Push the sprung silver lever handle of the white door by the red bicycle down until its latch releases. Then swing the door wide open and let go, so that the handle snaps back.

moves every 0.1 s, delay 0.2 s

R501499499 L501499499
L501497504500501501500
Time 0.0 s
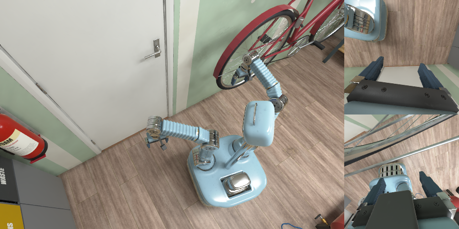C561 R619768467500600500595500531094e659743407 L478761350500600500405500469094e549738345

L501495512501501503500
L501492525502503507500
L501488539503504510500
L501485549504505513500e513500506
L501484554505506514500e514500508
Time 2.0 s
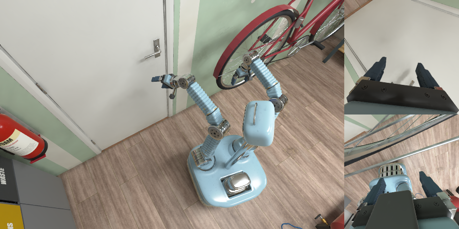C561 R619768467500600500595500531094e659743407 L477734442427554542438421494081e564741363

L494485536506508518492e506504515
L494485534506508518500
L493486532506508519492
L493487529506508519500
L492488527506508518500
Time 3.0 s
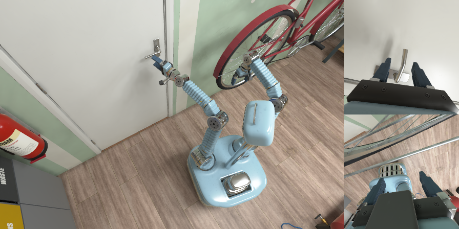C561 R619768467500600500595500531094e659743407 L470721477428491569498401485057e564745379

L495495507503504510500
L499497503502503505500
L499498500501501502500
hold
hold
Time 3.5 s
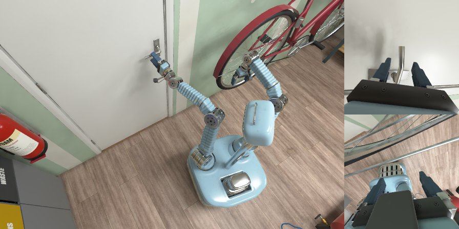C561 R619768467500600500595500531094e659743407 L468720482436476573512403479057e561746383

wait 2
L500498499
L500497498
hold
L500497498
hold
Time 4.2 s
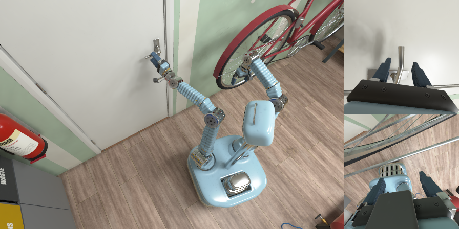C561 R619768467500600500595500531094e659743407 L468719481436476573512403479057e561746383

hold
L494497505502502502489
L489495511503503503478
L487495513504504503500
L492496510504504503460
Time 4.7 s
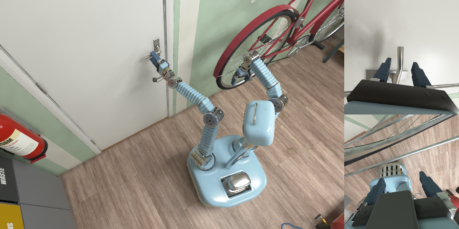C561 R619768467500600500595500531094e659743407 L466719483438474574514403478048e560746384

L495498505503502501500
L499499501502501498500
R500499499 L499501501503500496500
L499504500504499494500
L499509500505498491500
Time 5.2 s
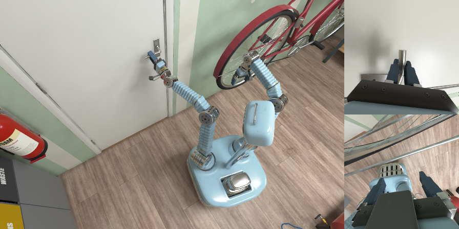C561 R619768467500600500595500531094e659743407 L463718486441470575510405470019e554747387

L499513501506498488500
L500516502506498486500
L501517502507499486500
L502517503507499485500
L503516504507499485500
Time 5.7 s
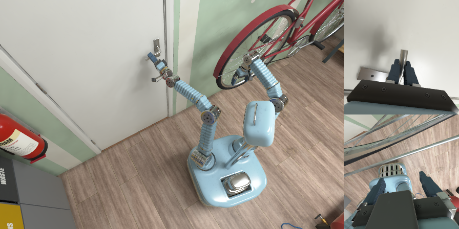C561 R619768467500600500595500531094e659743407 L463721486435473571490410457017e557748389

L504515505507499485500
L505515505506499485500
L505512505504499489500
L505509504502499493500
L505506500500500496500
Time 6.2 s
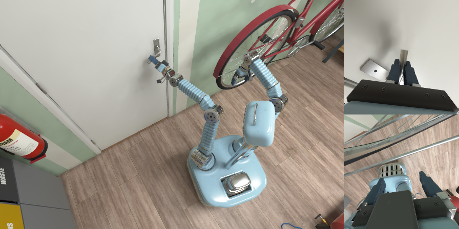C561 R619768467500600500595500531094e659743407 L464727487428481567466426442016e562751392

L507504495498501499500
L511503485497502501500
L515502475497504502500
L518500464496506504500
L519498457494507507500
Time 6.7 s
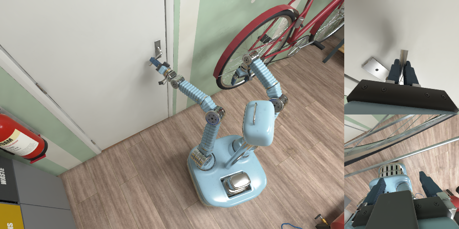C561 R619768467500600500595500531094e659743407 L468728481430483569460429442016e564746383

L518496454492507511500
L516495454492508513500
L515497456493508511500
L514499457494508507500
L514501455495508505500
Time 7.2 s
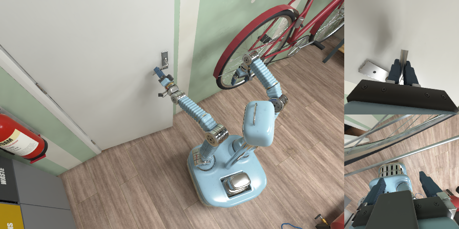C561 R619768467500600500595500531094e659743407 L475725458444478580464420452016e559739352

L513502453497508503500
L512503453497507503500
L511503454497507502500
L510503455497507502500
L508503458497507503500
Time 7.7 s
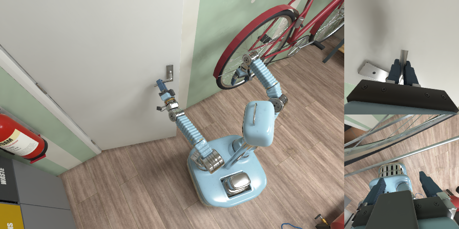C561 R618768467500600500595500531094e659743407 L481725430459477588460418460016e548747312

L507503460498507503500
L506502460498506503500
L505502455498507503500e436570462
L504503450499509503500e437577473
L502503445499510503500
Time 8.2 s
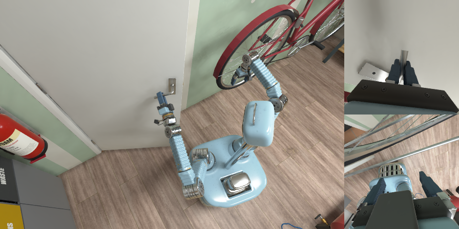C561 R618768467500600500595500531094e659743407 L482725410469478593455418466016e527767289

L500503445499510503500
L498503445499510504500
L496504445499511504500
L494503446499511504500
L492503445499510504500
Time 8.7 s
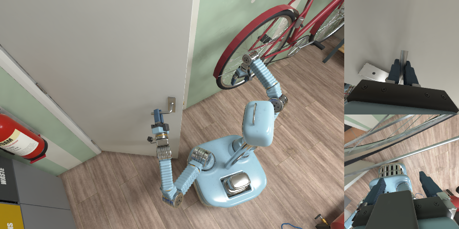C561 R618768467500600500595500531094e659743407 L478725378488478597449418475016e498806283

L489503445499510503500
L488502446499510503500
L487502450500509504500
L487502455500508504500
L490502463500507504500
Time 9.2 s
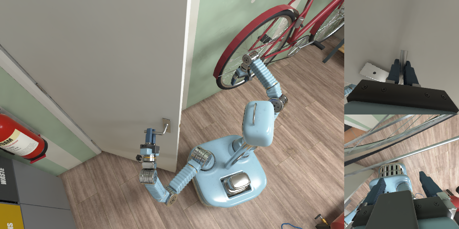C561 R618768467500600500595500531094e659743407 L471725353505478597445418484016e492813286

L493502471500506504500
L497502481500504504500
L500501488501502504540
L502500494501501506540
L502498497502500508540
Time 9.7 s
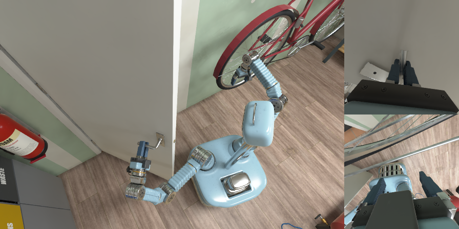C561 R618768467500600500595500531094e659743407 L464725338514478597444418490017e490810289

L500494500504500511540
L499492501506500513540
L499494501504500509528
hold
L501498500
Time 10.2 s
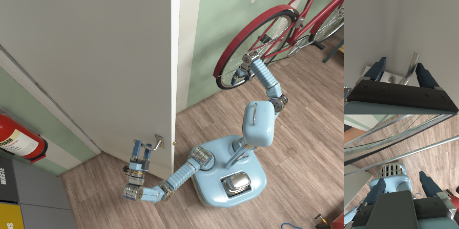C561 R618768467500600500595500531094e659744407 L464724337519475595459410484094e487810292

hold
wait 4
L502499501
L503499501
hold
hold
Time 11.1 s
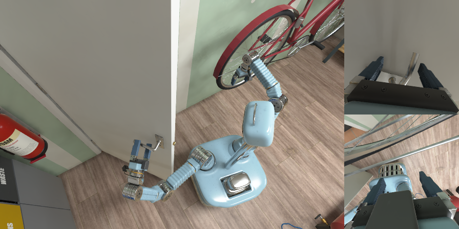C561 R618768467500600500595500531094e659743407 L464723337519475595459410484094e486810293

hold
L508499495498496501500
L517499490495492502500
L526498485492487503500
L530499484491484503500
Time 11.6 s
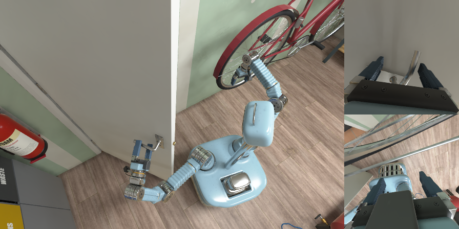C561 R618768467500600500595500531094e659743407 L467724336515477596460410485094e488810291

L535499483490483503500
L538499482490483504500e539491476
L540499485491483504500
L540499488492483504500
L538498494492483505500
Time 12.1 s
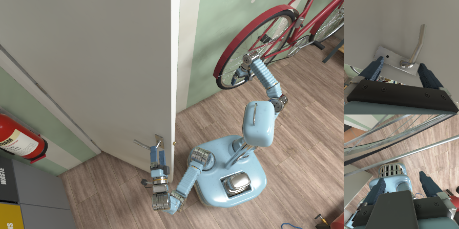C561 R619768467500600500595500531094e659744407 L484724327487493599469405490094e505805278

L538498499492482505500
L535498505492482505500
L531498509493483505500
L527498513493483505500
L523498516494482505500
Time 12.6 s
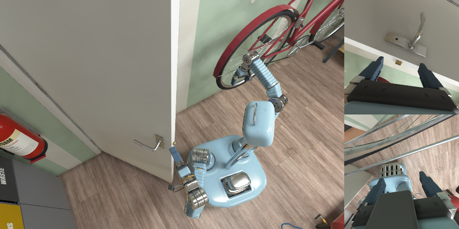C561 R619768467500600500595500531094e659744407 L503723326456505589480402495094e529801269

L517497521494482506500
L511497523495482506500
L505497526496482506500
L500497527496482505500
L493496528496482505500
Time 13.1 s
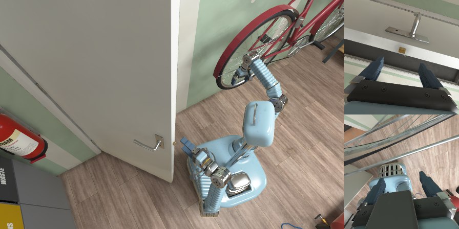C561 R619768467500600500595500531094e659744407 L512723336428507569491400501094e549794268

L486496529496482505500
L480496529497481505500
L475497529498481505500
L472497528498481505500e524466530
L470496527498481505500
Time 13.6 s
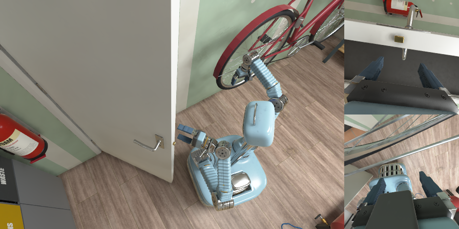C561 R619768467500600500595500531094e659744407 L506721352408503540499400506094e566782276

L469496525499481505500
L469497523500481504500
L471497520500481504500
L474497516500481503472
L479497511500480503500
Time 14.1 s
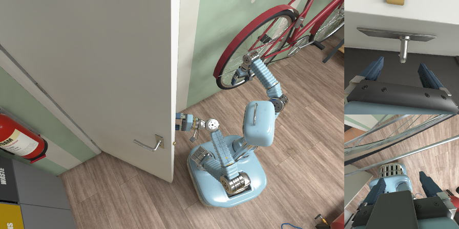C561 R619768467500600500595500531094e659743407 L489720366400497506504400509094e578762297

L484498507501481503500
L492499504501489502500
hold
L500498498500500500500
hold
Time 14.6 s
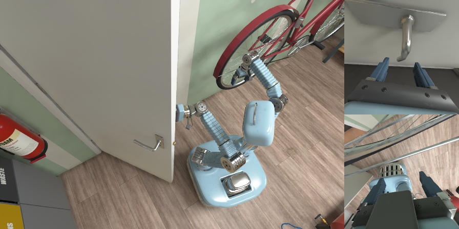C561 R619768467500600500595500531094e659743407 L481720371403492477506401509066e579749320

L499499498500499500482
L491498492499497500500
L482497486498494501473
L481497484498494501500
L485497487499495500466
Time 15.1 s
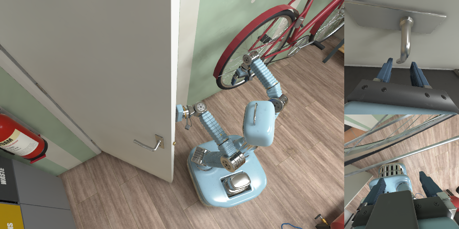C561 R619768467500600500595500531094e659743407 L477719368404492473505401511034e578748322

L492498492499497499500
L495500496499499498500
L496502498498500497500
L496505499498500495500
L496509497496501492500
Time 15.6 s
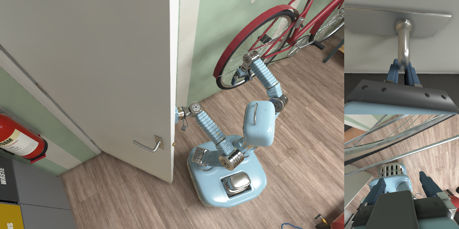C561 R619768467500600500595500531094e659743407 L474719364405495469500401515020e576747323

L495512493495502489500
L493513482494503487500
L489513471494505487500
L484509458497507492500
L479505451500508497500
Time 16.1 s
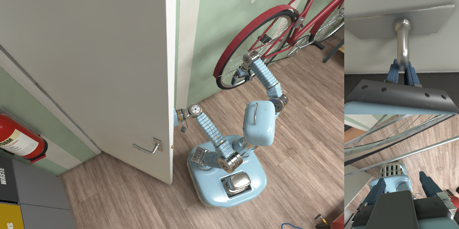C561 R619768467500600500595500531094e659743407 L472724358404511473482405526020e574748316

L476504449501509499500
L474503450500509499500
L473503453500509500500
L472503454501509500500
L470503454501509500500
